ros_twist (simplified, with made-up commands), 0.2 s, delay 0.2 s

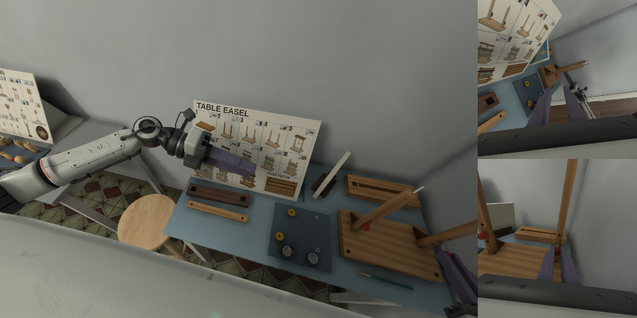R 352 -487 825, 96 -1 -29, -1 -100 0, 14. L 403 59 960, 3 -94 -33, -16 -33 93, 30. Base. Head 14 53. Camera 142 18 1353, 59 15 -80, 25 -97 0

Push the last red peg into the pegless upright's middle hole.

right_twist: {linear: {x: 0.034, y: 0.001, z: 0.000}, angular: {x: 0.00, y: 0.00, z: 0.00}}
right_gripper: {position: 0.011}
left_twist: {linear: {x: 0.000, y: 0.000, z: 0.000}, angular: {x: 0.00, y: 0.00, z: 0.00}}
left_gripper: {position: 0.030}
cmd_vel: {linear: {x: 0.000, y: 0.000}, angular: {z: 0.00}}
head: {pan: 0.00, tilt: 0.00}
